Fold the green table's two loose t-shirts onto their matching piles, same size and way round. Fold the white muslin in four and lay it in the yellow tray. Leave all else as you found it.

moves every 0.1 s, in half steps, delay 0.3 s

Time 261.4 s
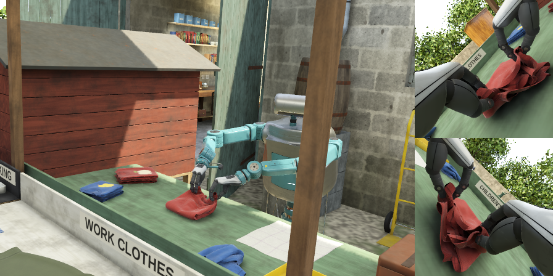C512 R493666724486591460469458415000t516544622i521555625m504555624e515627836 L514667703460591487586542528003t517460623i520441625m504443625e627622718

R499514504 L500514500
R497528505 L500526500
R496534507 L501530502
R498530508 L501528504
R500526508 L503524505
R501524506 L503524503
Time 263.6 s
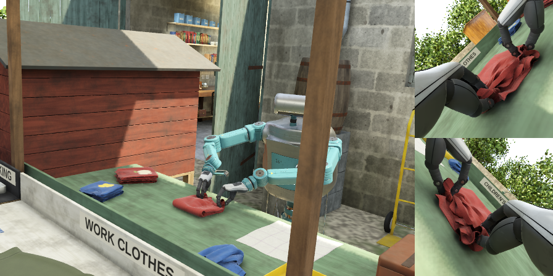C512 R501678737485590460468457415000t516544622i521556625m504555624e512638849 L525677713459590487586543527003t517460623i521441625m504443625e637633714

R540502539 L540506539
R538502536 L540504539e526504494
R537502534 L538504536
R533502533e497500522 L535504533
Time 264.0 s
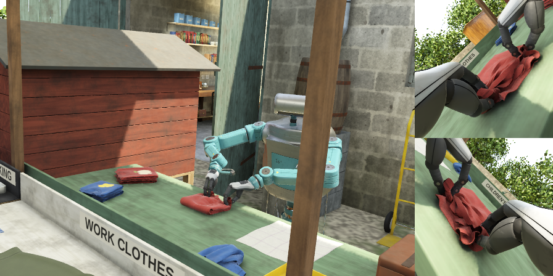C512 R510678745485590460468457415000t516544622i521556625m504555624e511641856 L533677721459590487586543527003t517460623i521441625m504443624e644636713

R530502528 L530506530
R525502525 L526504527
R522502520 L523504524
R518502519 L520504519
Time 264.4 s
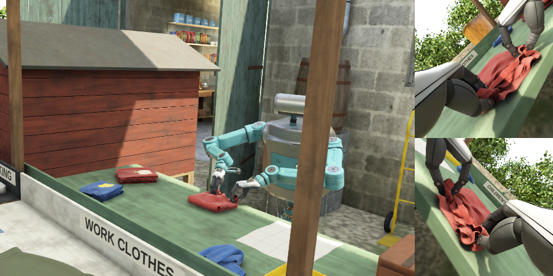C512 R518678752485590460469457415000t516544622i521556625m504555624e511643862 L541677728459590487586543527003t517460623i521441625m504443624e649637712

R517502516 L518504517
R515502514 L517504515
R514502512 L515506514
R510502511 L512506511
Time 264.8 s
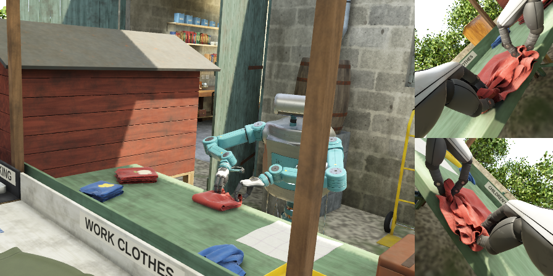C512 R523678757485590460468457415000t516544622i521556625m504555624e511644866 L546677733459590487586543527003t517460623i521441625m504443624e652639711

R507500506 L506504508
L503504503
hold
hold
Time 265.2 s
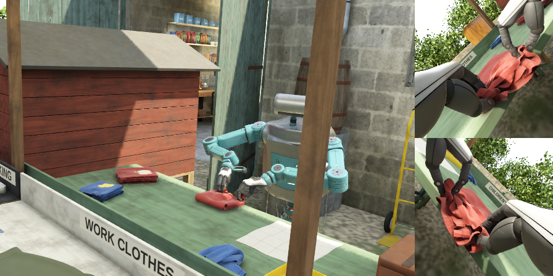C512 R526679760485591460468458415000t516544622i521556625m504555624e511644867 L549677736459590487586543527003t517460623i521441625m504443624e654640711

hold
R500500500502500499500 L502504500501500496500
R501500502504500499500t502512495i499488496m500497499 L502502500501498494500t500484494i499514495m501505498
R501500502504500499500t500499500i500497499m500502500 L502502500501498494500t499496498i500505498m500501499e494488499
R501500502504502499500t500491502i500503500m500505501 L504502501t498506501i500499500m500497501e494488499
R501500502505502497500t500486502i500508500m500509501 L504502501503500495500t498510501i500496500m500494501
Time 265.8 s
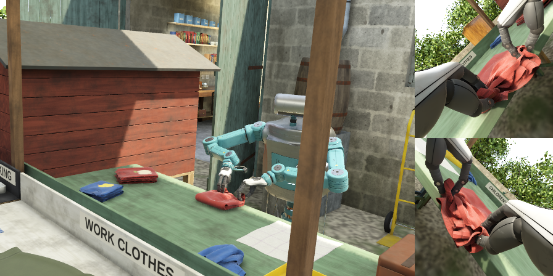C512 R526678760485591461468458415000t516544622i521556625m504555624e511644867 L550677736460591487587542527003t517460623i521441625m504443624e654639711

R501500502505500497500t500489502i500506500m500505501 L504500501503500495500t498507501i500497500m500496501
R501498502504500499500t500490502i500511501m500507501 L502498500501498494500t499510500i500493500m500492500
R501500504504502499500t500497501i500505501m500503501 L504500501t500503500i501496500m500495500
R501500504504502499500t500494500i500506500m500506500 L504500501501500496500t500505500i500494500m500491500
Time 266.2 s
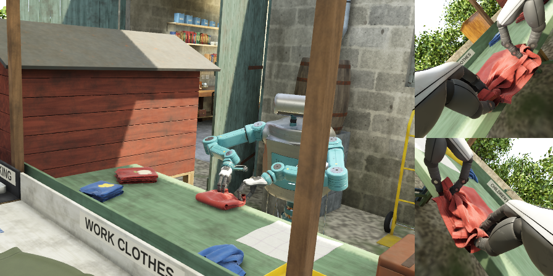C512 R527679761486592464467462414007t515537623i521558625m504559625e511643866 L550678736463592488588539529011t516466624i521440625m504440625e653637711

R501500502t500499500i500499500m500501500 L504500499501500496500t500501500i500498500m500494500
R503500505t500494500i500505500m500506500 L506500499t500505500i500495500m500491500
R502502507t500498500i500501500m500502500 L508502502500498500500t500502500i500498500m500498500
R501502506t500493500i500507500m500507500 L510502500t500506500i500494500m500497500
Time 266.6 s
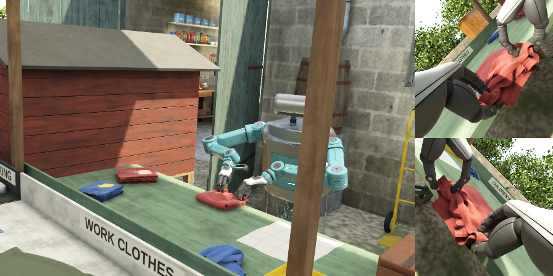C512 R527678762487594467466465413023t515528625i521567626m504566625e510642866 L551677737466593489589536529025t515473624i521433625m504433625e652636711

R501502506498502500500t500499500i500501500m500501500 L511504499t500503500i500497500m500501500
R502504509t500494500i500506500m500506500 L511504499500500502500t500507500i500494500m500496500
R502504509t500499500i500501500m500501500 L512504501t500503500i500498500m500499500
R501502506498500501500t500493500i500506500m500506500 L510506500500498502500t500507500i500494500m500494500
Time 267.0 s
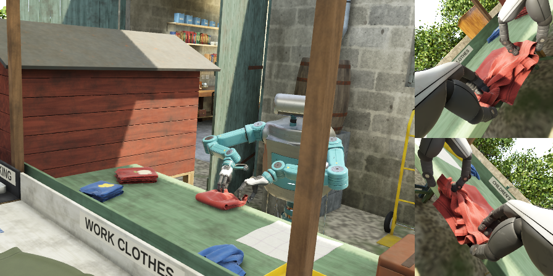C512 R527678763487594467466465413032t515523625i521570625m504570625e510642867 L553678737467594488589535530034t515477624i521429625m504426625e653636710

R501504506t500499500i500501500m500501500 L508508500500498502500t500502500i500499500m500499500
R501506504t500494500i500506500m500506500 L508506500t500507500i500494500m500493500
R501504504498502501500t500493500i500507500m500507500 L506506499499498504500i500495500m500494500
R501506502489502503500i500506500m500506500 L502508500496498509500i500494500m500494500
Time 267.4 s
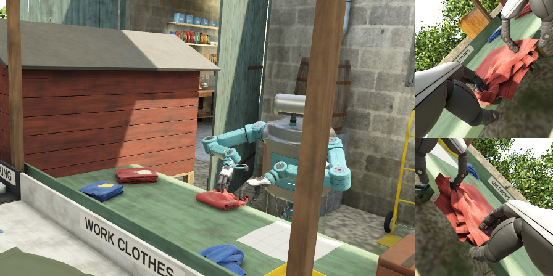C512 R528679765486593466465463414040t515519625i521575626m504575625e511643869 L555678737466593488588536531044t515482624i521423626m504423625e656637710

R500508502482502506500 L502510500494498517500
R500510500479502509500e510524519 L500508500493500521500
R502510499479502509500 L500508502492500523500
R502510500479502509500 L500510502490498522500
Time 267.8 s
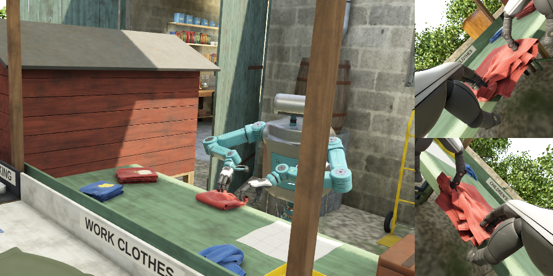C512 R528680765485591463465460415055t515512625i521582626m504582625e511645871 L556680737462592486586540531057t515489624i521417626m504416625e658640711

R500508500477502509500t500501500i500499500m500499500 L500510500491498520500t501499500i500502500m500502500
R499508498477502509500 L498508500493498521500t501496500m500501500
R499508498479500509500t500502500i500498500m500498500 L496508499492498523500t501491500i500504500m500502500
R500506498479500509500t500505500 L496508499490500522500t500499500m500504500e509526515
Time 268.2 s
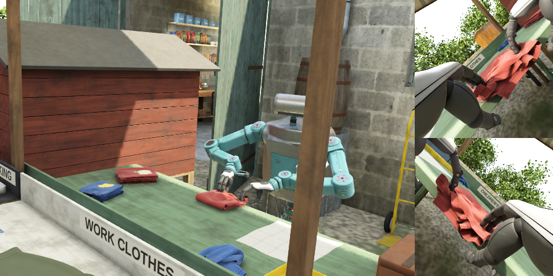C512 R528682765478583449467445423057t515511625i521583626m504583625e514651874 L556681737448583481578555529059t515489624i521415626m504415625e662647713

R499506496479502509500t500501500i500498500m500498500 L496506499491500520500t500497500i500503500m500502500
R499506494479502509500t500502500i500498500 L496506499491498520500t500502500m500502500
R499506496479502509500t501506499i500494499m500497499 L496508499493498521500t500499500
Rt500501500i500499500m500499500 L496504499495500513500t500502500i500501500m500502500
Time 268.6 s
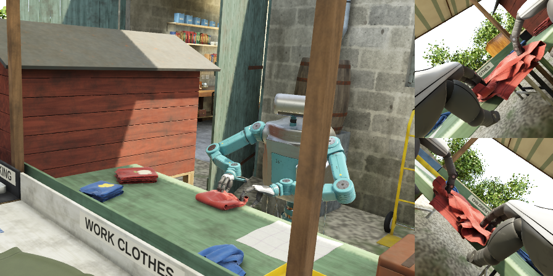C512 R527683764472572437471431434053t515513625i521581626m504581625e519658878 L555682736436572475568569526051t516484624i521419626m504417625e665654716

R500500498496500501500t500499500 Lm500502500
L500500500m500502500
hold
Lm500501500
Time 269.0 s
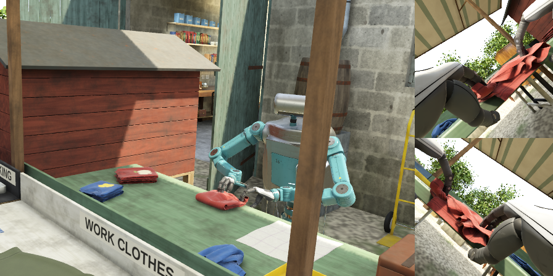C512 R527683763468562428475422444046t515517624i521577625m504579625e523664879 L554683736427562471557579523050t515484624i521420626m504419625e666659719

Lm500501500
R498498500498500501500t500498500i500502500m500501500 L498500500500498502500t500501500i500499500m500499500
R498494500493502504500 L498496501496498507500
R497494497490502506500t500497500i500503500m500503500 L496494501495498511500t500503500i500497500m500498500
R497496495488502505500 L494496499495498511500m500498500
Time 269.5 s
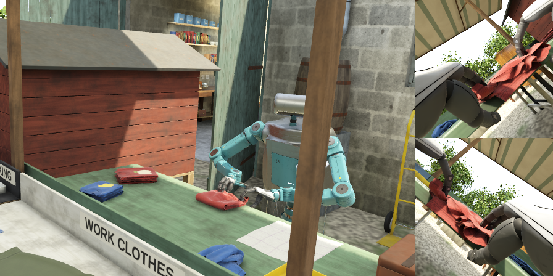C512 R527683763468561428475421444049t515515625i521579626m504579625e523664879 L554683736427561471557579522050t515486624i521421626m504421625e666659719

R495496495 L493498496498498508500
R492498490500502500500 L489498495500500500500
R491498485505500497500t500499500i500501500m500501500 L487498493501500494500m500499500
R491498485507500498500e487488485 L485500492504500493500
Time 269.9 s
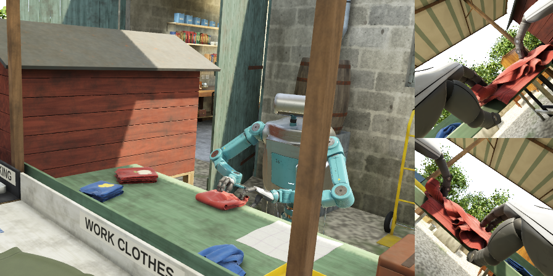C512 R526682762465555424477416450055t515512625i521582626m504582625e524666879 L553682736423555468551583521055t515488624i521418626m504418625e665661721

R493498486507500498500 L485500492504500493500t500501500i500499500m500499500
R495500488507500496500 L487498493502500492500
R496502493510500494500t500502500i500499500m500499500 L491498496504500491500t500497500i500502500m500501500
R497500495512500495500t501507500i500496500m500498500 L495498497505500489500t500493500i500505500m500503500
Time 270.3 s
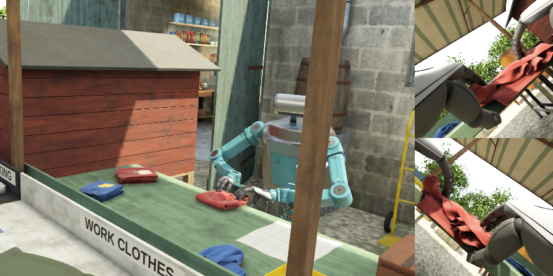C512 R524681759465558426476418448056t515511625i521582626m504583625e523665877 L550682734425558469554581522056t515489624i521418626m504418625e663661720

R499500498514500495500t501513498i499492499m500495499 L499500498505500487500t500497500i500504500m500504500
R498498500514500495500t501520496i499487498m500492498 L499500498505500487500t500494500i500504500e491478487
R498498500514500493500t501521496i499485498m500490499 L498498500505500487500t500499500
R499500498514500493500t501512498i500491499 L498498500506500485500t500498500i500502500m500501500
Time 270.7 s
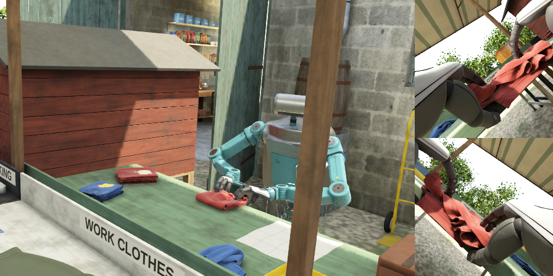C512 R524682758467565431472424442051t515515625i521580626m504581625e521663874 L548682733430565471560576525050t515485624i521420626m504419625e661658719

R499498498514500493500t500504500i500497500 L498500500508500485500t500492499i500506499m500504499
R497498495514500493500t499499501i500501501 L499500498508500485500t500498500i500503500m500504500
Rt499498501 Lt500495500i500504500m500502500
R500502500498500501500t499495501i500503501m500500501 L502502500498500501500t500492499i500507499m500503500
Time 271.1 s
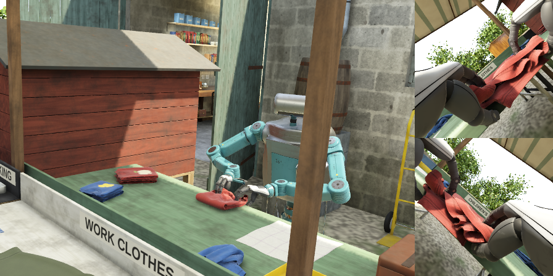C512 R524682758471573438469432434025t517530622i521567624m504572624e519659872 L548682733437573474567568528045t515483624i521423626m504421625e659654717

R500504502490500506500t499494501m500501501 L502504500495500511500t500490498i500508498m500504499
R500504502488500507500t499494501i501503501 L502502500495500513500t500494499i500506499
R501502502486500505500t499497500i501501500m500499500 L502502500495500513500t500496499m500502500
R503502505486500505500t500499500m500498500 L502502499495498513500
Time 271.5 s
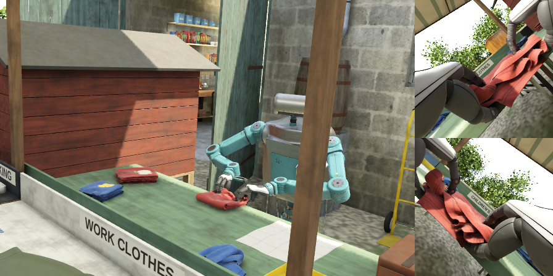C512 R524682758472575440468434432029t516527624i520570625m504572625e517657871 L548682733439575475569566528035t516476624i521428625m504425625e658652716

R503502505488500505500t500502500i500498500m500499500 L504504499495498513500m500501500
R501502504488500505500t500506499i500495499m500499499 L504504501493500513500
R501502504486500505500t501513498i499491498m500497499 L504502501493500513500t500497500i499503500m500502500
R502502507486500505500t501519495i499488497m500494498e510512509 L504502501495500513500
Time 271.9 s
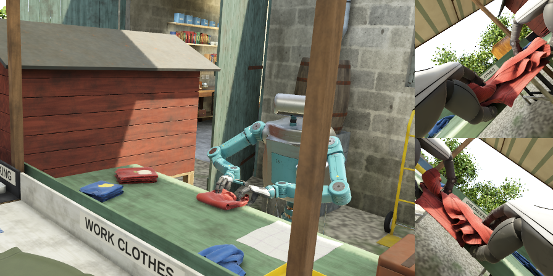C512 R524682758468567433471426439034t515523624i521571625m504571625e520661874 L549682734432568472562574526031t516475624i521430625m504427625e661656718

R504502507488500507500t502519494i499487496m500493498 L506502501495500513500t500497500
R502502507488500507500t501510497i500492498m500495499 L506502501495500513500t500496500i500503500m500502500
R501502504488500505500t499501500i500497500m500499501 L508502502495500513500i500504500
R501502506488500505500t499495502i500500501m500501501 L507502504495500513500t499496499m500502500
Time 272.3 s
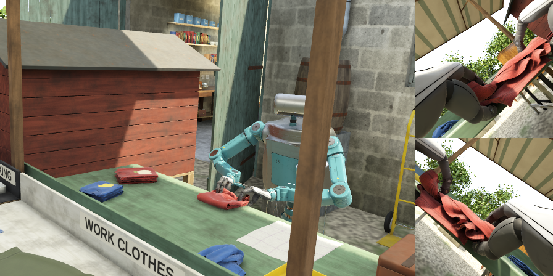C512 R524682760466559427475420446015t516535622i521563624m504567624e523664876 L550682734426560469555580523028t516473624i521431625m504429625e663660720

R502502507491500504500t499495502 L505502503496500509500t500496499i500505499m500503500
Rt499499501i500498500m500499500 Lt500496499i500505499
Lt500496499i500505498m500503499
Rt500498501i500499500m500500501 Li500505499
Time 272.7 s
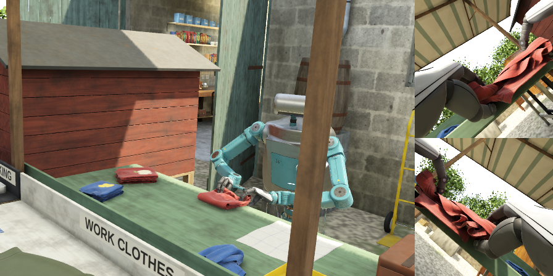C512 R525682761463551422478414454013t516536622i521563625m504566624e525667878 L551682735421551467547586520022t516469623i521433625m504431625e665663722

Rm500500501 Lt500499500i500503499m500501500
Rt500498501i500499500 Lt500499500i500503499m500501500
Rm500499500 Lt500498500i500504499
Rt500499500 Lm500502500
Rt500499500 Lt500498500
Ri500499500 Lt499500500i500503500m500501500
hold
Lt500501501
Rt500499501
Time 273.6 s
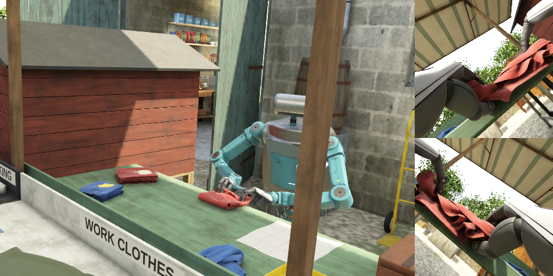C512 R525682761463550422479414454017t515532624i521563625m504565625e526668878 L551682735420550467546586520015t516465623i521436625m504435625e665664723

Lt500502501i500502500
Ri500499500 Lm500501500
hold
Rm500499500 Lt499501500
hold
Rt500501500 Lt500501500
Lt500501500
hold
hold
Rm500499500
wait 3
Ri500498500
hold
hold
Rt500501500m500499500
hold
hold
Rm500499500
hold
hold
Ri500498500
Rt500501500
Rm500499500
Ri500498499 Lt500498500
R500500500t500500499i500499499 L500500500t500495499i499505499m500502500
R500498500m500498500 L500498500t501492498i499507498m500503499
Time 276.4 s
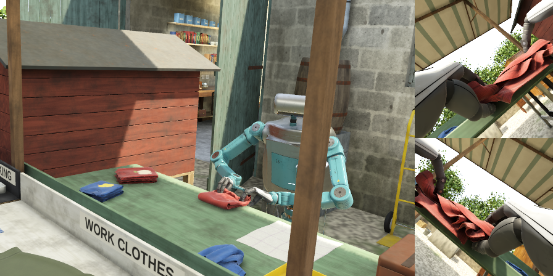C512 R525682761463550422479414454014t515533625i521561626m504563626e526668879 L551682735420550467546586519018t515469624i522436626m504435625e665663723

R500496500t500499500 L500496498t501488496i499510497m500505499
R500496500t500502500i500497500m500496499 L500496498t502483494i499514495m500506498
R500496500t500503499i500497499m500498498 L500496498t502480492i499516494m500507497e497492495
R500496500t501511497i499492498m500496498
Rt501515495i499490496m500495498 Lm500505498
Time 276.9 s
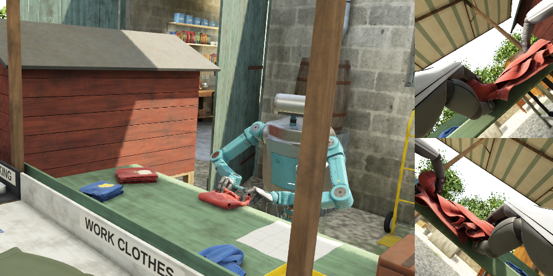C512 R525681761463551422479414454014t515533624i521561625m504562626e526667879 L552681735420550467547586520009t516463623i521439625m504438624e665663722

Rt501512496 Lt501484494
Rt501513495i500489496m500495498 Lt502483493i500516494m500506498
Rt502517494i499486495m500494498 L500498498t502482492i500517494
R500500502t502519492i499485494 Lt502481492m501507498
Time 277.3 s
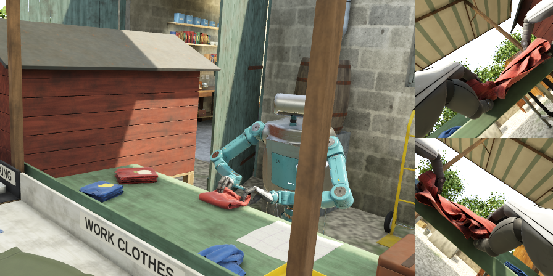C512 R525680761463550422479414454005t516539623i521559625m504558624e525667879 L552681735420550467547586520006t516460622i520439625m504439624e665662722

Rt502520491i499483493m500493497
R500500500t502520491i499482493m501492497 Li499518493
Lt502480492m500507497
Rt502520491
Rt503521491i500481493m500491496 L498500500
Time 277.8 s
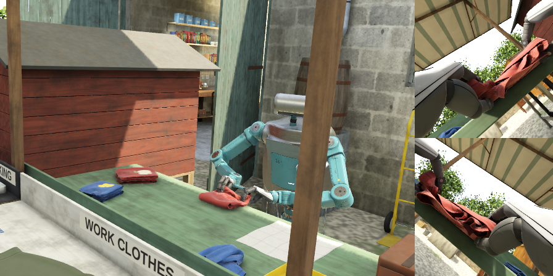C512 R525680761463550422479414454003t516541622i521560625m504558625e525667879 L552680735420550467547586520005t516460622i521439625m504440624e665662722

Lt502480491i499519493m500508497
hold
Rt502522490i499481492
Lt502479491
Li498519492
Lm501508496
hold
Li499520492
Lm500508497
hold
